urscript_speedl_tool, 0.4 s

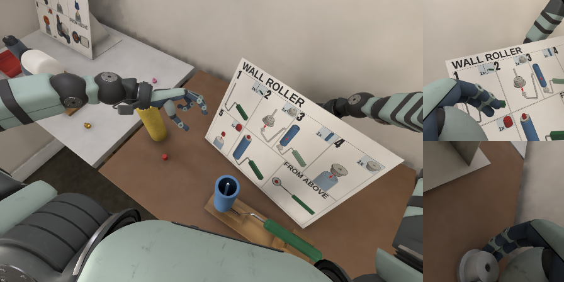R 338 577 395, 0 100 -1, -69 1 72, 32, tips 13 16 105, 20 60 106, 5 60 105, -8 34 55. L -44 388 280, 61 68 -41, -74 29 -61, 49, tips 13 -8 105, 20 -70 105, 5 -70 106, -8 -34 55. Base. Head 13 61. Camera 597, 0 87 48, 100 0 0

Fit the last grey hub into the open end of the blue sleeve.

speedl(in_tool([0.000, 0.000, -0.043, -0.01, 0.02, 0.00]), a=5) # right
rq_move(206) # right
set_thumb([0.000, 0.016, -0.006]) # right
set_index([-0.002, -0.008, -0.003]) # right
set_middle([0.000, -0.009, -0.002]) # right
set_ring([0.000, 0.000, -0.004]) # right
speedl(in_tool([0.000, 0.000, 0.000, 0.00, 0.00, 0.00]), a=5) # left
rq_move(100) # left
set_thumb([0.000, 0.000, 0.000]) # left
set_index([0.000, 0.000, 0.000]) # left
set_middle([0.000, 0.000, 0.000]) # left
set_ring([0.000, 0.000, 0.000]) # left
set_base([0.000, 0.000, 0.000])
set_head([0.00, 0.00])
